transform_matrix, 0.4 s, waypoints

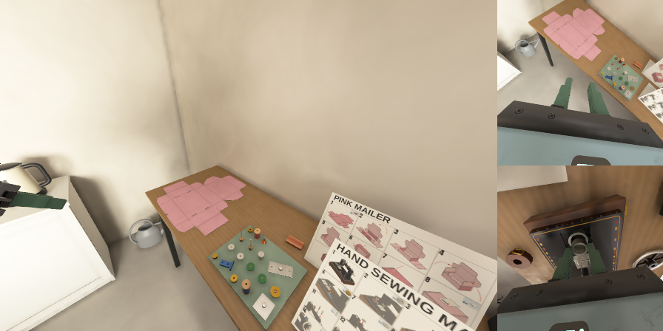R 83 -606 889, -15 -15 -98, 71 -70 -1, 29. L 375 406 1247, 66 -17 -73, -24 -97 0, 30. Base. Camera 119 1 1463, 89 2 -45, 2 -100 0
right matrix: 0.684 0.713 -0.154 0.083 0.698 -0.701 -0.149 -0.606 -0.214 -0.005 -0.977 0.889; gripper: 0.029
left matrix: 0.707 -0.241 0.664 0.375 -0.173 -0.970 -0.168 0.406 0.685 0.004 -0.728 1.247; gripper: 0.030
base: 0.000 0.000 0.000

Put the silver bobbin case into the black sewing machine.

right matrix: 0.684 0.714 -0.153 0.083 0.698 -0.701 -0.149 -0.604 -0.213 -0.005 -0.977 0.879; gripper: 0.026
left matrix: 0.709 -0.241 0.663 0.375 -0.175 -0.970 -0.166 0.406 0.683 0.002 -0.730 1.248
